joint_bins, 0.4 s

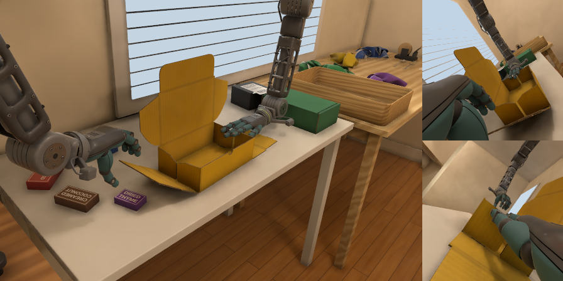R joints 17 39 -112 58 20 59 -3, 95 -157 733, 2 62 -78, 1 78 62, 27, tips 55 104 74, 26 144 96, 4 148 109, -16 144 98. L joints -5 77 -80 97 11 45 2, 102 287 864, 11 -46 -88, -21 86 -47, 68, tips 15 -5 124, 21 -88 126, 4 -88 125, -12 -88 122. Torso joints 636. Base. Camera -450 680 1271, 56 -69 -46, -77 -64 4

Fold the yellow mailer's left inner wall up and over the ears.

128 128 128 128 128 128 128 63 128 128 128 129 127 128 128 130 126 127 128 127 163 93 103 63 74 159 158 181 128 128 128 128 128 128 128 128 128 128 128 128 128 128 128 128
